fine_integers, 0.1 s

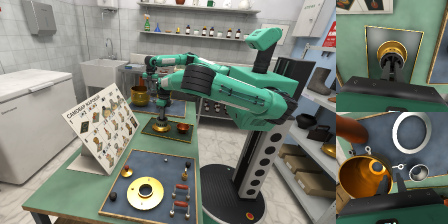R 667 -299 153, 0 0 -100, -99 13 0, 24. L 558 0 87, 0 0 -100, -31 -95 0, 12. Base. Camera 557 852 541, -3 -90 -44, -100 0 8
66708,-29903,15346,20677,-23646,18,2402,55834,45,8654,-31008,5009,-35,1159,0,0,0

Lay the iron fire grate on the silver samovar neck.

66766,-29921,14710,20680,-23647,17,2402,55883,32,8460,-31004,5002,-30,0,-1,-1,-1
